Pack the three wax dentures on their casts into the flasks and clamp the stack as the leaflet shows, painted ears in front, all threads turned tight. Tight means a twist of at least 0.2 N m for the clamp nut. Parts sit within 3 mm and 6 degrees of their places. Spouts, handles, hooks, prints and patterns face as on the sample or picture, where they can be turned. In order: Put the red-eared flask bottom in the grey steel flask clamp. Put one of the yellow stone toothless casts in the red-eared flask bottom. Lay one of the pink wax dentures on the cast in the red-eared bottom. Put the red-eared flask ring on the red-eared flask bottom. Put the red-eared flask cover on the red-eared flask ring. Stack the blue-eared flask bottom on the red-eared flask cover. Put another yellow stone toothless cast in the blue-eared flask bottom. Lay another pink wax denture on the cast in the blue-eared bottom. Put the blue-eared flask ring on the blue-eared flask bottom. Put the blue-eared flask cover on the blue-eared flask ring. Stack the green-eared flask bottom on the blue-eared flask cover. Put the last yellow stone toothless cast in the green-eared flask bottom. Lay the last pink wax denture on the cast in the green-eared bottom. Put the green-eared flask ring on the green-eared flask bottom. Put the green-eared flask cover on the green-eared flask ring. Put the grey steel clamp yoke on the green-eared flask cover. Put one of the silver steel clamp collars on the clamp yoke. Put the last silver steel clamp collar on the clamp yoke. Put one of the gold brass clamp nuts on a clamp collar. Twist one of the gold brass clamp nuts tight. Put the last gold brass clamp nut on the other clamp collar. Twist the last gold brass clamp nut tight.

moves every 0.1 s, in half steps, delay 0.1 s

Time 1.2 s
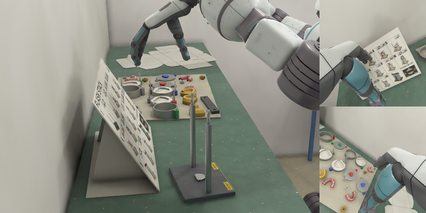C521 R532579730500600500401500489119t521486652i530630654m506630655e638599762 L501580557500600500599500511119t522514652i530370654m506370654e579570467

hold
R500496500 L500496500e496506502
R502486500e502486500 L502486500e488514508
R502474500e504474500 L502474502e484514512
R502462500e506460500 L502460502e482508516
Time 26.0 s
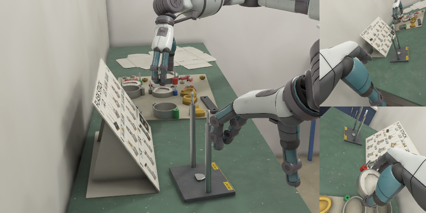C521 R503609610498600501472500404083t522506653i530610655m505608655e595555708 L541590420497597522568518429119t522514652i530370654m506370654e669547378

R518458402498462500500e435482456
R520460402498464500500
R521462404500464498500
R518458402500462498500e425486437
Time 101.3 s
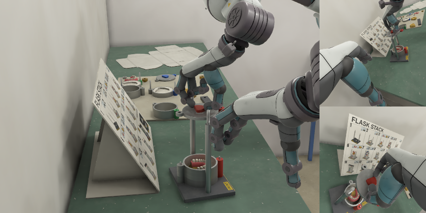C521 R523604508499600502419498558014t525534634i526580636m508555579e543511599 L541590420497597522568519429119t522514652i530370654m506370654e669547378

R500606504e480560482
R502598500e482558484
R500580500e486548485
R500552500e493528489
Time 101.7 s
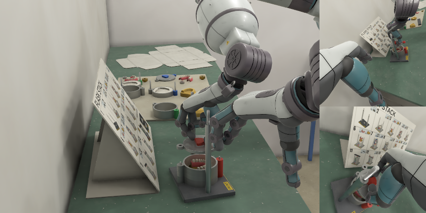C521 R523626508499600502418498558014t525534634i526580636m508555579e539524595 L541590420497597522568519429119t522514652i530370654m506370654e669547378

R500526500
hold
hold
R500498500
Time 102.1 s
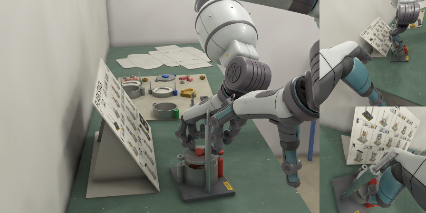C521 R523632508499600501418498558014t525534634i526580636m508555579e538528593 L541590420497597522568519429119t522514652i530370654m506370654e669547378

hold
R500502502t499512495i503486494m500501500
R498506502496496500500
R498512502
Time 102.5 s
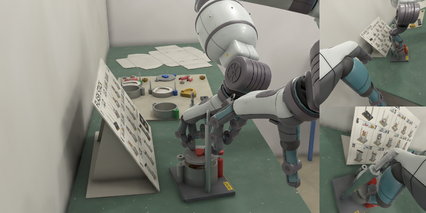C521 R523632508499600501418498558014t524534634i526580636m508556578e538528593 L541590420497597523568519429119t522514652i530370654m506370654e669547378

R500516502
R500516502
R500514500
R500516500
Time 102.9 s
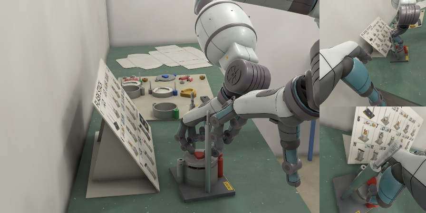C521 R522634508498600499417499556014t523534634i527580636m508556579e537530595 L542590420497597522568519429119t522514652i530370654m506370654e669547378

hold
hold
R500506500
R500496500
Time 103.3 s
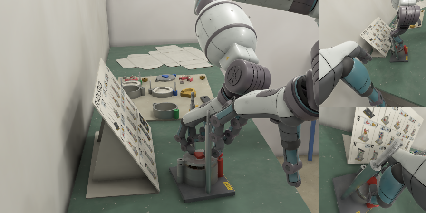C521 R522634508498600499417499556014t523534633i527580636m508556579e537530595 L542590420497597522568519429119t522514652i530370654m506370654e669547378

R500488500
R500482500e504482502
hold
R500492500
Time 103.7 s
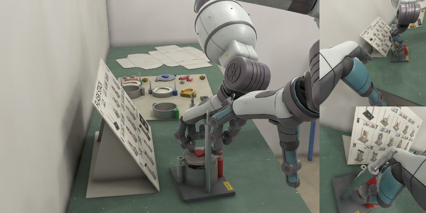C521 R522632508499600499417499556014t523534634i527580636m508556579e538528595 L541590420497597523568519429119t522514652i530370654m506370654e669546378

hold
hold
hold
Rt502512495
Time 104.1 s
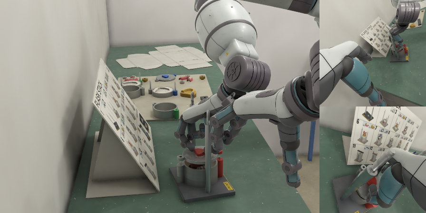C521 R522632508499600500417499556014t523534634i527580636m508556579e538528595 L541590420497597523568519429119t522514652i530370654m506370654e669546378

R502502500500504500500
R502506500500512500500
R500512500502512500500
R500516498502506500500
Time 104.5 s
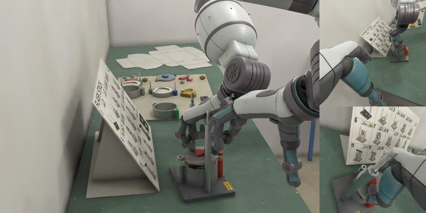C521 R522633508499600500421499561014t524534634i527579636m508556579e538529594 L542590420497597522568519429119t522514652i530370654m506370654e669546378

R500516498
R500512500
R500508502
hold
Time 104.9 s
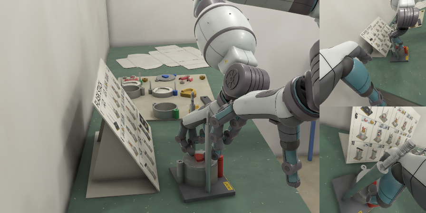C521 R522636508499600500421499562014t523534634i527579636m508556579e537531592 L541590420497597522568519429119t522514652i530370654m506370654e669546378

hold
Rt501509497i501490495
Rt500503499i500496498
Rt500499500i500501500
hold
R500500500t500498500i500501500
Ri500502500
Rt500497500i500504500
Rt501494500i499508499m500499506
Rt501496499m500498509
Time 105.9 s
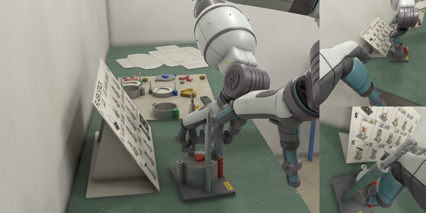C521 R522636508499600500421499562018t523531634i527582636m508556579e537531592 L541590420497597523568519429119t522514652i530370654m506370654e669546378

Ri499504499m500498509
Rt500501500i499501500m500500507
Rt500501500m500500505
hold
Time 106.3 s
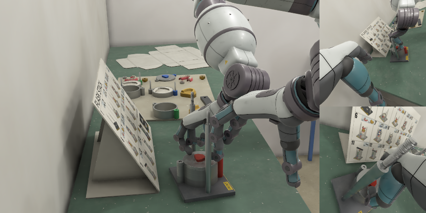C521 R522636508499600500421499562024t524527633i525589635m508554589e537531592 L541590420497597522568519429119t522514652i530370654m506370654e669546378

Rm500500502
R500498500
R500488500
R500474500
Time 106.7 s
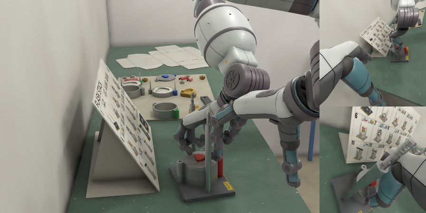C521 R522636508499600500421499562023t524528633i525589635m508554593e537531592 L541590420497597523568519429119t522514652i530370654m506370654e669546378

R500446500e509464509 Le500502500
R500422500e513448513
R500400500e516442519
R502392500e518438524
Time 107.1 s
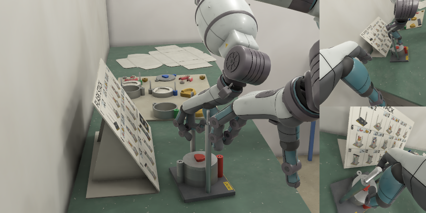C521 R522623508499600500421499562023t524528633i525589635m508554593e539524594 L541590420497597523568519429119t522514652i530370654m506370654e669547378

R500388502e522436520
R501392506e522442524
R494396525e522446542
R493412549e522452562
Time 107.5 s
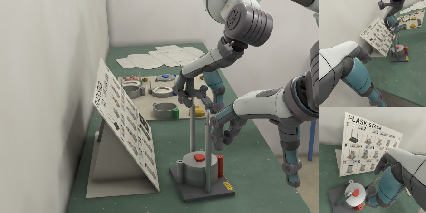C521 R522599509498600500421499562023t524528633i525589636m508554593e543511599 L541590420497597523568519429119t522514652i530370654m506370654e669547378

R490442579500502498500e520464584
R486468600
R483490610500502500500
R485502612500504500500e519506607
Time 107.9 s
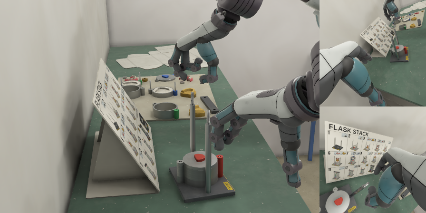C521 R520588527499600500422499562023t524528633i525589635m508554593e547504617 L542590420497597523568519429119t522514652i530370654m506370654e669546378

R485510612e524506602
R485514610502504498500e528506600
R487516610502506500500
R487520610502506500500
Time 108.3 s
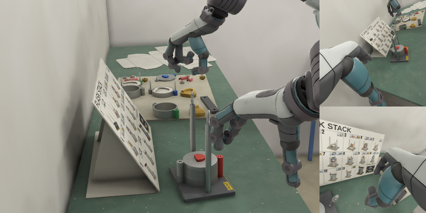C521 R517590550499600500424500565023t524528633i525589635m508554593e552505640 L541590420497597523568519429119t522514652i530370654m506370654e669546378

R484522608500506500500e535522595
R484524608500506500500e539524591
R486524608502506500500e543524590
R486526608e547528588
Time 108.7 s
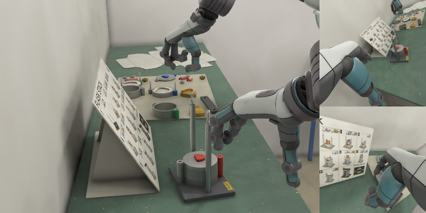C521 R514595574499600500426500568023t524528633i525589635m508554593e560510660 L541590420497597523568519429119t522514652i530370654m506370654e669546378

R486526608500504500500e551532585
R484526608500506500500e552534581
R484528608500506500500e556534577
R484528608500506500500e557538573
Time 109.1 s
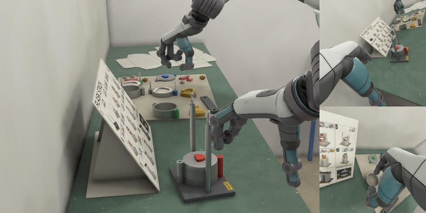C521 R511601597500600500429500570023t524528633i525589635m508554593e571517679 L541590420497597523568519429119t522514652i530370654m506370654e669546378

R486526608502506500500e559538571
R486526608502506500500e561534564
R486528606e562542562
R484526606500504500500e565560564
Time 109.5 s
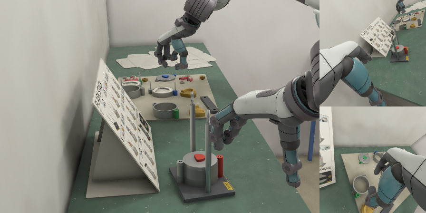C521 R508607620500600500432500573023t524528633i525589636m508554593e583525694 L541590420497597523568519429119t522514652i530370654m506370654e669546378

R484526608500506500500e564560558
R485526610500506502500e563550548
R486526608502506502500e562536542
R488528608e558534535
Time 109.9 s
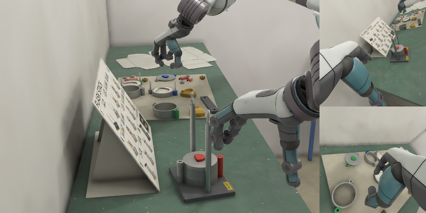C521 R505612643501600500434501575023t524528633i525589636m508554593e597536706 L541590420497597523568519429119t522514652i530370654m506370654e669547378

R484526606500504500500e555536533
R484526608500506500500e553530525 Le500504498
R486534606e549538525
R486538602500502502500e544544522
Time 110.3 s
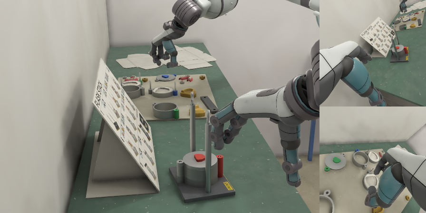C521 R502618666502600500437501578023t524528633i525589636m508554593e609543713 L542590420497597523568519429119t522514652i530370654m506370654e669546378

R487542590
R491550573502502502500
R496546543
R497534514
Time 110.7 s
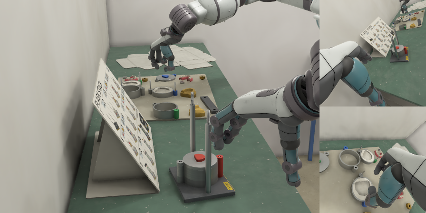C521 R500628684501600500438501578023t524528633i525589636m508554593e616550716 L542590420497597522568519429119t522514652i530370654m506370654e669547378

R498518498
hold
hold
hold
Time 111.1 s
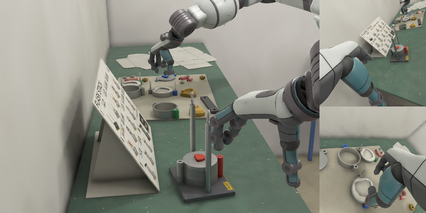C521 R499631685501600501438500578023t524528633i525589636m508554593e616551716 L541590420497597523568519429119t522514652i530370654m506370654e669548378

hold
Rt500498504i499504506m500500505
R500500500t500487515i500517516m499504524
Rt502471519i502531517m497530550
Rt498469514i504529510m498558551
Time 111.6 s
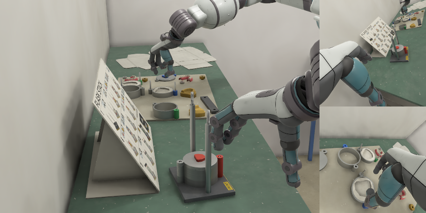C521 R499631685501600501438500578039t524519645i524602649m508555611e616551716 L541590420497597523568519429119t522514652i530370654m506370654e669548378

Rt497475503i505521501m499567531
Rm500545510
Rt499493498m500521501
hold
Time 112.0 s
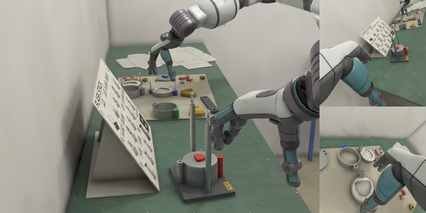C521 R499631685501600501438500578119t522489652i529630653m506626655e616551716 L541590420497597522568519429119t522514652i530370654m506370654e669548378

hold
hold
R500510500t500508502i500494502m500498500
R500522500t500510502i500491502m500495500
R502542500i500493501m500491500
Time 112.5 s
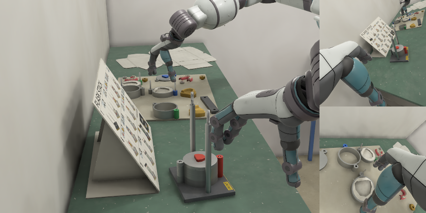C521 R500632685501600501438500578117t522491653i529626654m506628655e616551716 L541590420497597522568519429119t522514652i530370654m506370654e669547378

R502556498498500500500i500497500m500496500e490506497
R500560498i500498500m500496500e485502495
R500552500t499502500i501500500m500499500e487510495
R500538500t500509501i500496501m500497500e492518497
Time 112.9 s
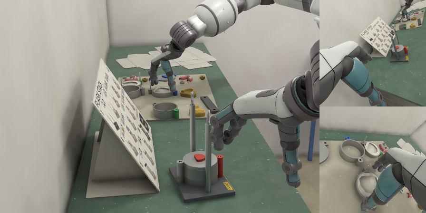C521 R500644684501600500438501578104t522496654i529620655m506622655e613552716 L541590420497597522568519429119t522514652i530370654m506370654e669547378

R502524500t500500499i500499500e496516498
R500510500t500503500i500498500
Rt500495499i500501499
R500500500t500497500
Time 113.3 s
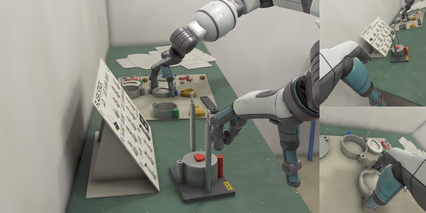C521 R500648684501600500438501578098t522500654i530618655m506619655e612555715 L541590420497597522568519429119t522514652i530370654m506370654e669547378

hold
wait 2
Rt500503500i500497500m500497500
Rt500504500i500495500m500495500
Rt500504500
